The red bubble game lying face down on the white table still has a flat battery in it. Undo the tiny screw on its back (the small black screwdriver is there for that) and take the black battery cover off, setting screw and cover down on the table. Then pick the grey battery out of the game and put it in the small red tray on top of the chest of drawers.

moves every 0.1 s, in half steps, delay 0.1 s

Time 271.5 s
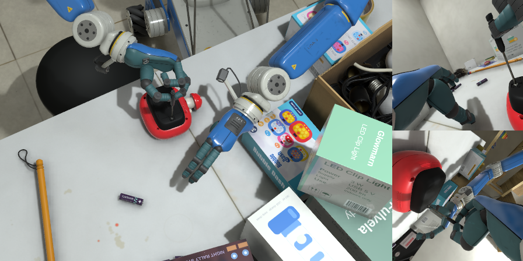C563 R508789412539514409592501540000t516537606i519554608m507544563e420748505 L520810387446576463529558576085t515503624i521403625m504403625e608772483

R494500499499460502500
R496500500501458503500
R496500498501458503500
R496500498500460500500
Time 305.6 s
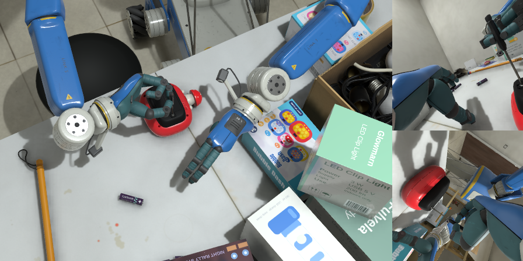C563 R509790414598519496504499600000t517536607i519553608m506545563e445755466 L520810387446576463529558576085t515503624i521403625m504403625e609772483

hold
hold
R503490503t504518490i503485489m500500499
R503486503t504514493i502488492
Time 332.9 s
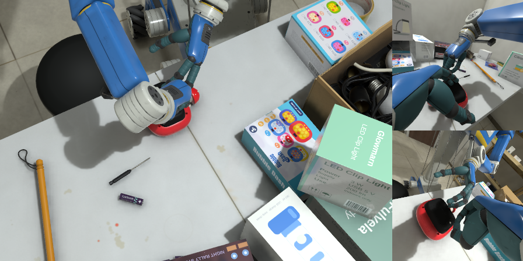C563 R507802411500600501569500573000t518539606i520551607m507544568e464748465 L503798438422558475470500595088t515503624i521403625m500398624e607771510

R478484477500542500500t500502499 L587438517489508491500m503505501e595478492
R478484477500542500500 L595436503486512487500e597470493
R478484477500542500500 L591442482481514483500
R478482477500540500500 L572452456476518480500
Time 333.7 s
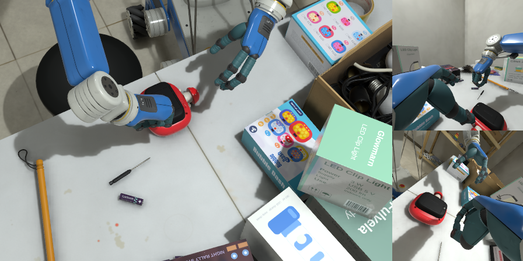C563 R497797401500600500597500522000t517539606i520551607m507544568e456747470 L531780426432568473493531595085t515503624i521403625m504403625e637756501

R479482478499540502500e491504511 L519482419475518478500
R478482477499540502500 L494490412475518478500
R478482477500542500500 L467496406475518478500
R475484478500542500500 L445504407477518479500
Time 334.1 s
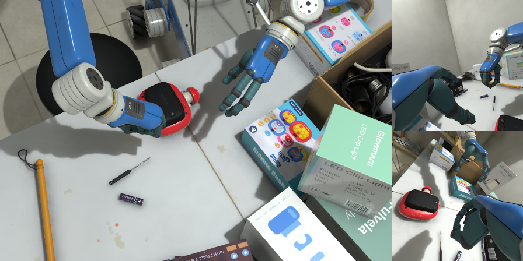C563 R492793395500600500600500494000t517539606i520551607m507544568e453748473 L533778408440573469512547587085t515503624i521403625m504403625e636744491

R475486478500540500500 L437506415480514482500
R478484477498540499500 L443506431482512486500
R479482478498540499500 L457504450487508490500
R479480478499542502500 L478500475492504494500
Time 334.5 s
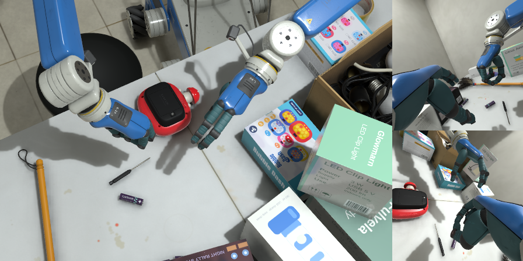C563 R487791390500600500594500465000t517539606i520551607m507544568e450748475 L522780391445576465527556578085t515503624i521403625m504403625e617739483

R479480478499542502500
R479482478499542502500
R479484478500540500500
R478482477498540499500
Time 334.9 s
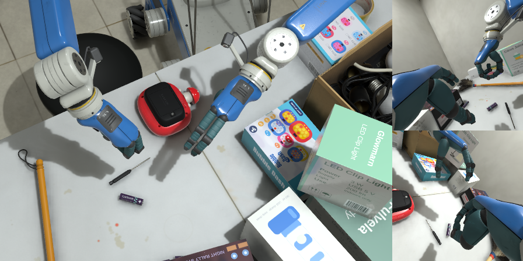C563 R482788385500600500580501440000t517539606i520551607m507544568e448747477 L520780389446576463529557577085t515503624i521403625m504403625e611739482

R479484479498538499500 L501498503
R481486483500532500500
R488488488499524502500
R494490493499514502500
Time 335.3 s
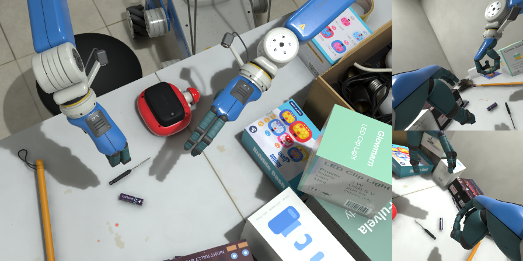C563 R478786381500600501562500422000t517539606i520551607m507544568e446747478 L520780389446576463528557577085t515503624i521403625m504403625e611739482

hold
R501496503
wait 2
R501502503 L501502503
R501514503e502516496 L501514503e495510496
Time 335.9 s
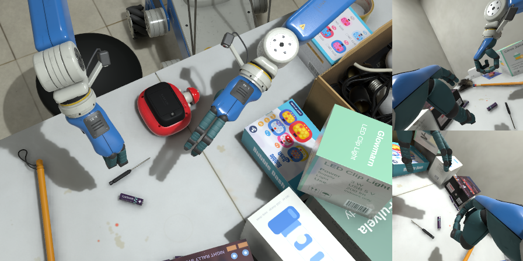C563 R477785380500600500559500419000t517539606i520551607m507544568e446747478 L520780389446576463528557577085t515503624i521403625m504403625e611739482

R501530503e502534496 L501528503e498526495
R501542503e502546496 L502542501e497542497
R502552501e505550498 L502552501e490552502
R501550503e505548498 L501552503e489552504
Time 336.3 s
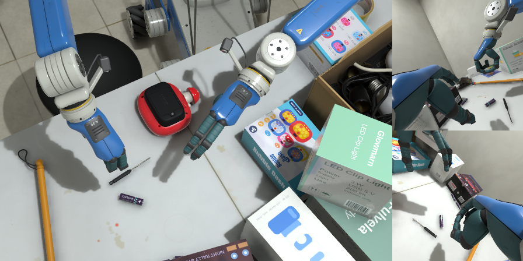C563 R477792380500600500559500419000t517539606i520551607m507544568e446752478 L520786389446576463528557577085t515503624i521403625m504403625e611744481

R501546503e503546497 L503544503e493548501
R501540503t500503499e502544496 L501540503e496546500
R501542503e503546497 L501542503e496546500
R501538503e503544497 L501540503e496544498
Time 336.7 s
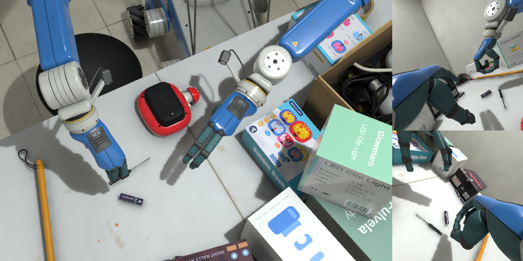C563 R477802380500600500559500419000t517540606i520551607m507544568e446762478 L520797389446576463528557577085t515503624i521403625m504403625e610755482

R501538503e503544497 L501538503e496542498
R503538503e501544498 L501538503e496542498
R503536503e502544496 L501536503e499540497
R501526503e500538496 L501526503e502532495
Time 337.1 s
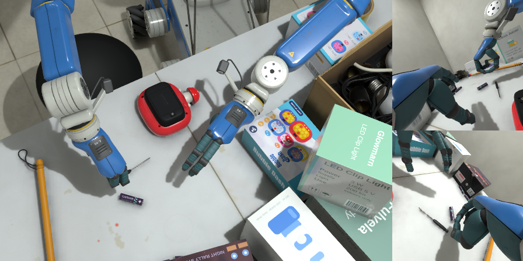C563 R477811380500600500559500419000t517540607i520551607m507544568e446771478 L520806389446576463528557577085t515503624i521403625m504403625e610764482

L503512503e501516494
Le498504499
R501496503 L501494503500500500500
hold
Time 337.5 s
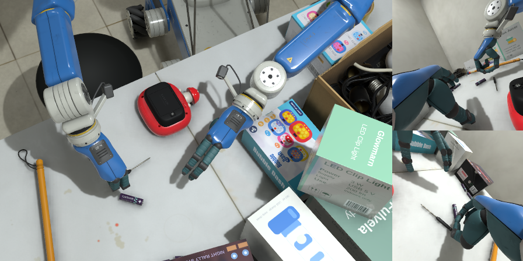C563 R477815380500600500559500420000t517540607i520551607m507544568e446776478 L520810389446576463528557577085t515503624i521403625m504403625e611768481

Rt501502498 L501498503
hold
Rt501501499i500500499m499500501
Rt500496500i499505500m499500503
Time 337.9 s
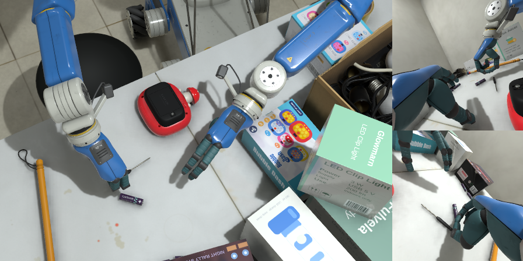C563 R477815380500600500559500419000t517540606i520551607m507544568e446776478 L520810389446576463528557577085t515503624i521403625m504403625e611768481

Rt500491500i498511501m500500505
Rt500489501i498513501m500500505
Rt500492501
Rt500497500i499504500m500500502
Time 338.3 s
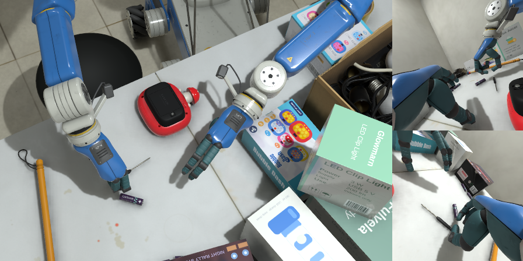C563 R477815380500600500559500419008t517531607i518563608m506543573e446776478 L520810389446576463528557577085t515503624i521403625m504403625e611768481

hold
hold
R506514507i500499500
R510532511
R508536510
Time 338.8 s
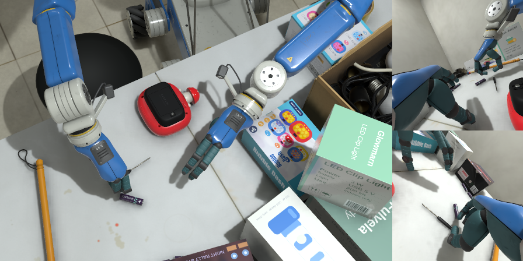C563 R478817380500600500559500419010t518529606i518565608m506543574e446776478 L520810389446576463528557577085t515503624i521403625m504403625e611768481

R504524506
R503518503
R501516503
R501508503
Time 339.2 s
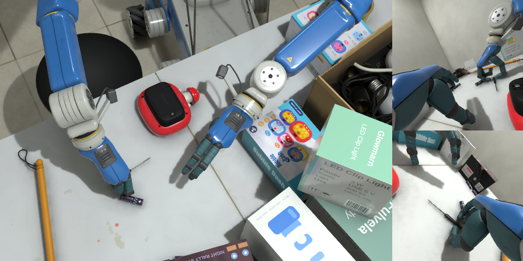C563 R479823381500600500559500420010t518529606i518564608m506543574e447779480 L520810389446576463528557577085t515503624i521403625m504403625e611768481

hold
Rt500501500
hold
hold
Rt500505500i500496501
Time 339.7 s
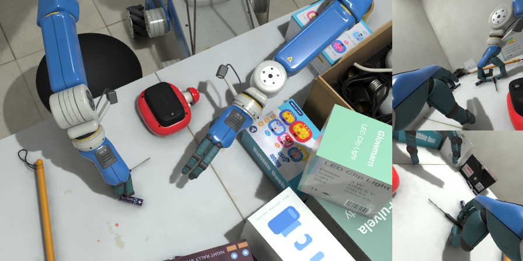C563 R479823381500600500559500419009t518530606i518564607m506543574e448780480 L520810389446576463528557577085t515503624i521403625m504403625e611768481

hold
Ri500495500
Rt500502500i501495500
Ri501495500
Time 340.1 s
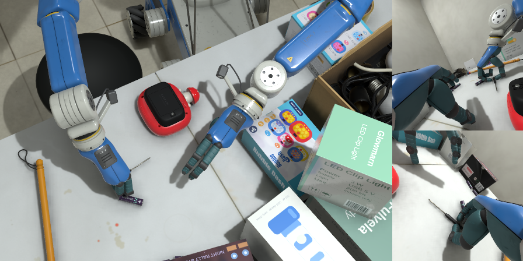C563 R479823381500600500559500419002t518534606i518560607m506543574e448780480 L520810389446576463528557577085t515503624i521403625m504403625e611768481

Rt500497500i500496501
Rt500496500i500496501
Ri500496500
Ri501495500
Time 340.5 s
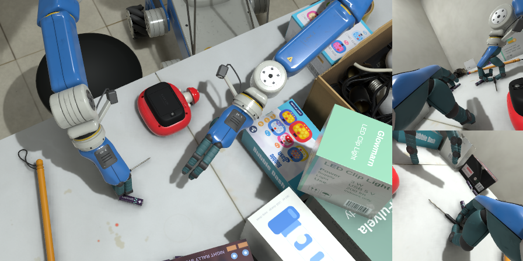C563 R479823381500600500559500419002t518532606i519555608m506543574e448780480 L520810389446576463528557577085t515503624i521403625m504403625e611768481

Rt500503499i500499499m500500499
Rt500504499i500499499m500500497
Rt500504499
R499500502500500500500m500500497
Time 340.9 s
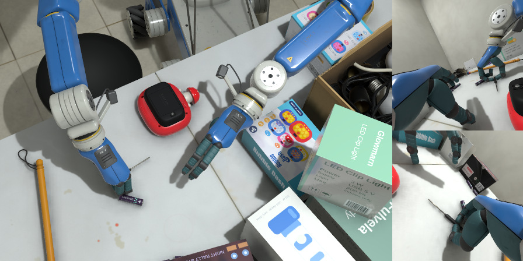C563 R479824381500600500559500419000t518534606i519553607m506543572e448780480 L520810389446576463528557577085t515503624i521403625m504403625e611768481

Rm500500497
Rm500500497
Rm500500497
hold
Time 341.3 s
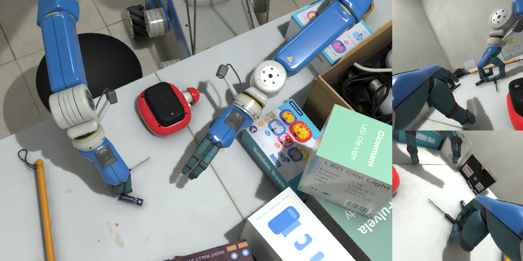C563 R479823381500600500559500420000t518535606i519553607m507544568e448780480 L520810389446576463528557577085t515503624i521403625m504403625e611768481

R501500503
R501488503
R501474503499500502500m500501499
R504458506493496506500t500502499i500496499
R506448511484494511500
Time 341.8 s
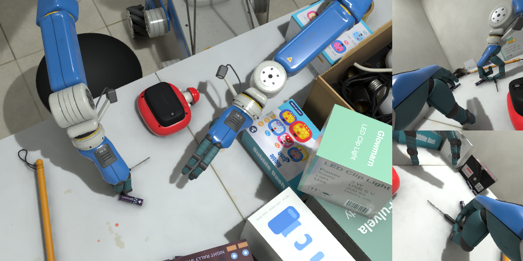C563 R479822381500600500559500420000t518535606i519554607m507544567e447779480 L520810389446576463528557577085t515503624i521403625m504403625e611768481

R509440519478492514500
R511430520472490518500
R512430523469488519500
R515436524469488521500
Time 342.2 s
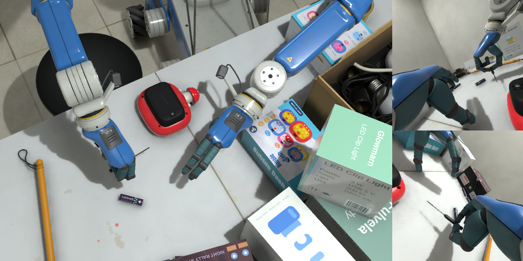C563 R480810383491598485564495423000t517535606i519553608m507544567e442777484 L520810389446576463528557577085t515503624i521403625m504403625e611768481

R520448529470488522500
R525458531470488522500
R530466535469488521500
R533472539469488521500
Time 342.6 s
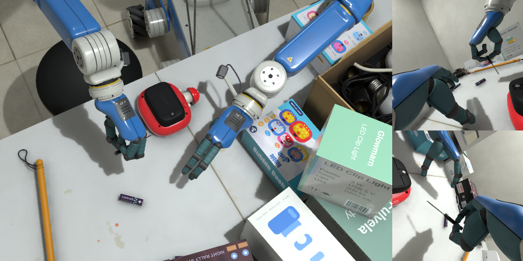C563 R483800388478591464571489431000t517535606i519553608m507544567e436775491 L520810389446576463528557577085t515503624i521403625m504403625e611768481

R535474540469488521500
R536476538470488522500
R536476538470486522500
R534476537470488522500
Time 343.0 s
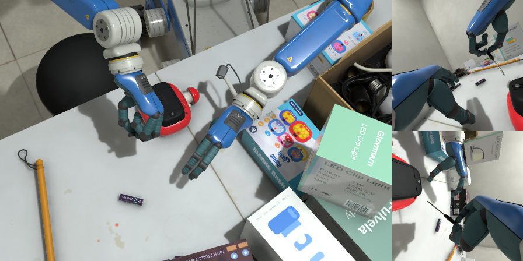C563 R489794394469576443579487440000t517535606i519553608m507544567e434778498 L520810389446576463528557577085t515503624i521403625m504403625e611768481

R531476538469488519500
R533476539469488519500
R533478539469488521500
R534478537469488521500
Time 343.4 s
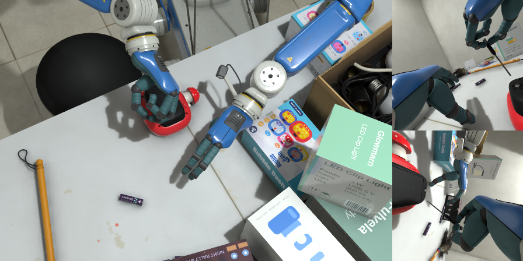C563 R495789401465558426585487450000t517535606i519553608m507544567e434781504 L520810389446576463528557577085t515503624i521403625m504403625e611768481

R532476536469488521500
R532476536469488521500
R532478536470488522500t500502500i501496498
R530480535470488522500
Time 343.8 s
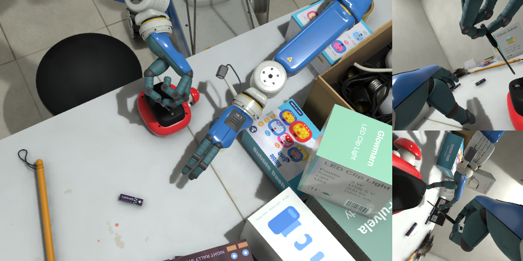C563 R502784407465535413591490460000t517535606i519553608m507544567e436786511 L520810389446576463528557577085t515503624i521403625m504403625e611768481

R524488529469488521500
R519502522469488519500
R509514513475490517500
R504520506481494513500
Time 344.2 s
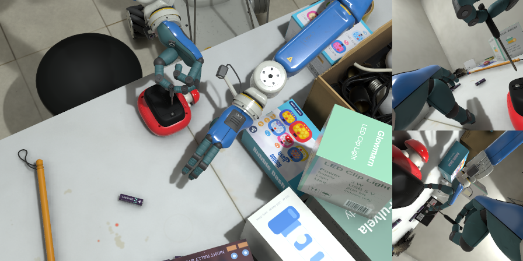C563 R507781413470510405595497469000t517534607i519553608m507544567e438790518 L520810389446576463528557577085t515503624i521403625m504403625e611768481

R501514503490496508500
hold
hold
hold
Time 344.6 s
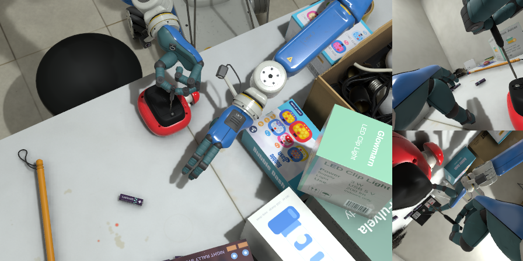C563 R508784413472500404596501472000t517534607i519553608m507544567e440793523 L520810389446576463528557577085t515503624i521403625m504403625e611768481

hold
R507502503
R512506503
R510510502
R504508502
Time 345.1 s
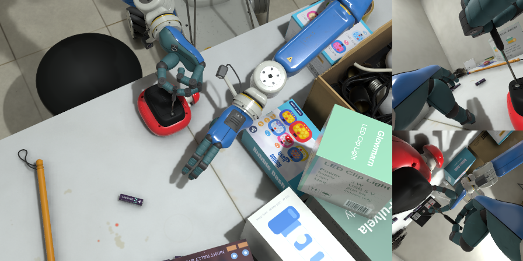C563 R509785413472500404596500472000t517534607i519553608m507544567e441794523 L520810389446576463528557577085t515503624i521403625m504403625e611768481

hold
hold
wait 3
R502504501t501508496i501492494
R502508501t502516491i503485488
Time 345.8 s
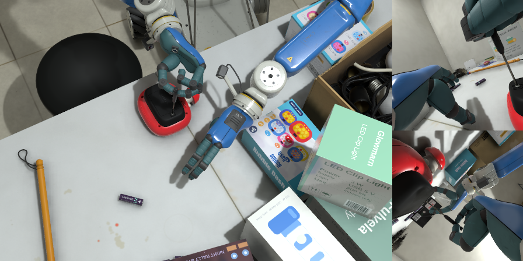C563 R509786413472500404596500472000t517534607i519553608m507544567e441794524 L520810389446576463528557577085t515503624i521403625m504403625e611768481

R501508503t504523485i505480482m500500499
R499506502500498500500t504522487i505479482m500500498
R497504501500486500500t505521487m500500497
R496504500500470500500i505478481
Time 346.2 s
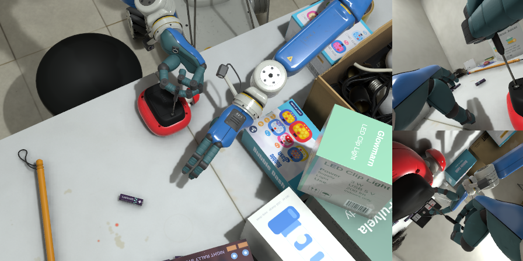C563 R509787413473500404596500473000t516537605i519553608m507544566e442795524 L520810389446576463528557577085t515503624i521403625m504403625e610768481

R495504502500462500500
R495504502500460500500
R495504502502460501500
R495504502502460501500
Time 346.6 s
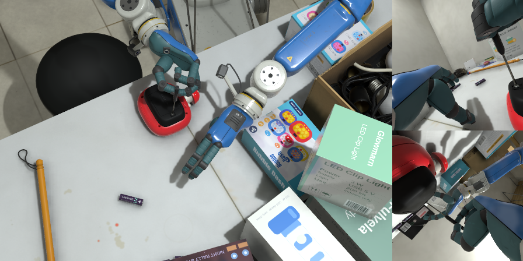C563 R510787414496500400600500496000t516537605i519552608m507544563e432785524 L520810389446576463528557577085t515503624i521403625m504403625e610768481

R495504502500460500500
R494504499500460500500
R494504499500460500500
R494506499500460500500
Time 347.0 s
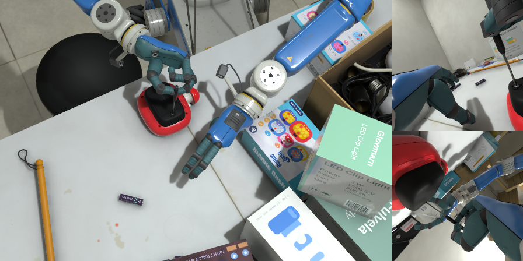C563 R510787414523500403597500523000t516537605i519552608m507544563e426774520 L520810389446576463528557577085t515503624i521403625m504403625e610768481

R496506500500460500500
R496506500502460501500
R494504499499458502500
R493506497499458502500
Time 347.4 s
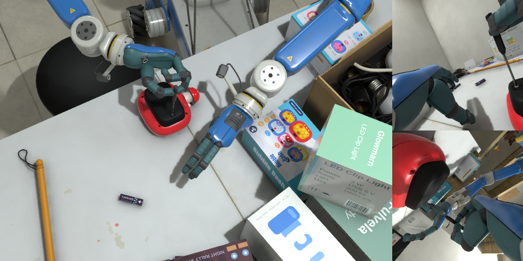C563 R510787414549500413587499549000t515537605i519552608m507544563e424768513 L520810389446576463528557577085t515503624i521403625m504403625e610768481

R495506498500460500500
R496506498500460500500t506521488m500501499
R496506498499460502500
R495506498499460502500
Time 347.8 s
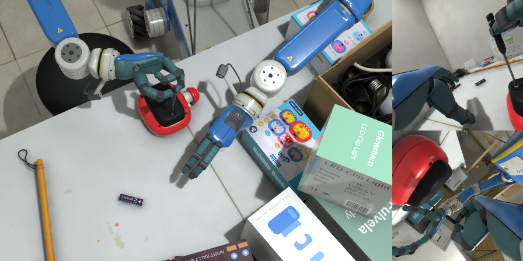C563 R510787415571499430570499571000t516537605i519552608m507545563e426766502 L520810389446576463528557577085t515503624i521403625m504403625e610768481

R495506498501460503500
R496506498502458501500
R497506497500458500500
R497506497499458502500
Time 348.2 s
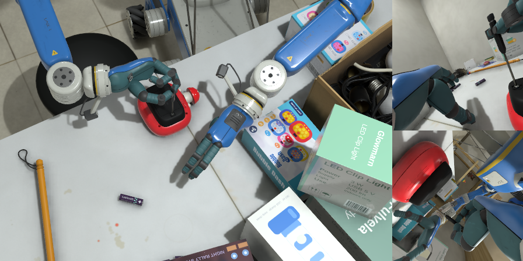C563 R510787415588500452548499588000t516537606i519552608m507545563e431766491 L520810389446576463528557577085t515503624i521403625m504403625e611768481

R499506497499460502500
R499506497499460502500
R500506496500460500500
R500506496500462500500
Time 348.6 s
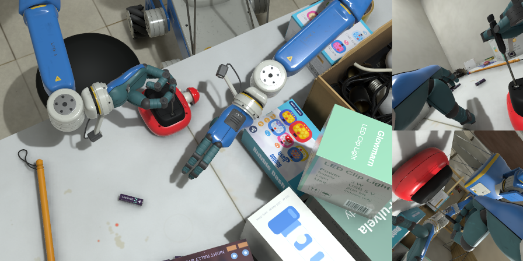C563 R509787416598500479521500598000t516537606i519552608m507545563e440767478 L520810389446576463528557577085t515503624i521403625m504403625e611768481

R501506498500476500500
R502506501499490502500
hold
hold
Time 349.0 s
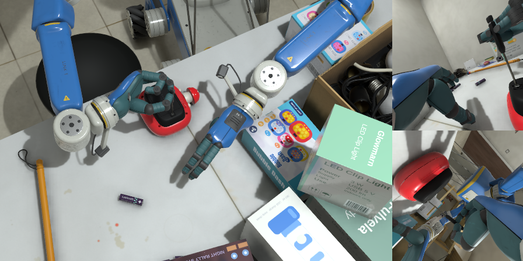C563 R509787415600500496504500600000t516537606i519552608m507545563e448767470 L520810389446576463528557577085t515503624i521403625m504403625e611768481

hold
R502502501
R502498501
R502496501
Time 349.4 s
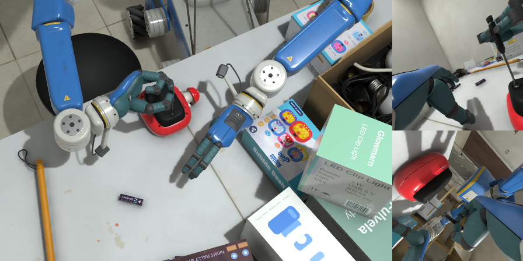C563 R509787416600500496504500600000t516537606i519552608m507545563e448767470 L520810389446576463528557577085t515503624i521403625m504403625e611768481

R502496501
R501496503
Rt506520488
hold
